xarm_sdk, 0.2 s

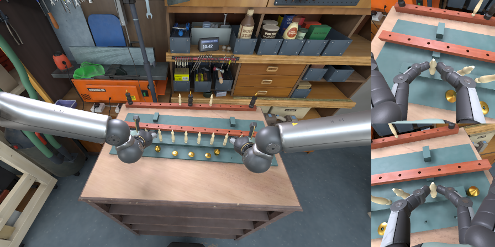R 562 -216 85, 78 -10 -62, -13 -99 0, 9, tips 0 -14 145, 23 102 129, 0 13 147, -23 102 129. L 576 204 83, 78 7 -62, 9 -100 0, 9, tips 0 14 145, 23 -102 130, 0 -13 147, -23 -102 130. Base. Head 3 48. Camera 134 4 648, 67 3 -74, 5 -100 0
right.set_servo_cartesian([562.4, -215.6, 84.9, -179.9, -51.8, -7.3])
right.set_gripper_position(60)
right.move_thumb(0.0, -13.8, 145.3)
right.move_index(23.0, 102.2, 129.5)
right.move_middle(0.0, 12.8, 147.0)
right.move_ring(-23.0, 102.2, 129.5)
left.set_servo_cartesian([576.5, 204.2, 82.8, 180.0, -51.9, 5.3])
left.set_gripper_position(60)
left.move_thumb(0.0, 13.8, 145.1)
left.move_index(23.0, -102.2, 129.5)
left.move_middle(0.0, -12.9, 146.8)
left.move_ring(-23.0, -102.0, 129.6)
base.move(0.0, 0.0, 0.0)
head.move(2.9, 47.7)

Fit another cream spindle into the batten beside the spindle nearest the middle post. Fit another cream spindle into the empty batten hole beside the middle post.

right.set_servo_cartesian([562.4, -215.6, 84.8, -179.9, -51.8, -7.3])
right.set_gripper_position(0)
right.move_thumb(0.0, -0.8, 139.3)
right.move_index(23.0, 96.6, 133.9)
right.move_middle(0.0, -8.2, 137.0)
right.move_ring(-23.0, 96.8, 133.9)
left.set_servo_cartesian([576.5, 204.2, 82.6, 180.0, -51.9, 5.3])
left.set_gripper_position(0)
left.move_thumb(0.0, 0.8, 139.1)
left.move_index(23.0, -96.7, 133.9)
left.move_middle(0.0, 7.1, 136.8)
left.move_ring(-23.0, -96.3, 134.1)
base.move(0.1, 0.1, 0.0)
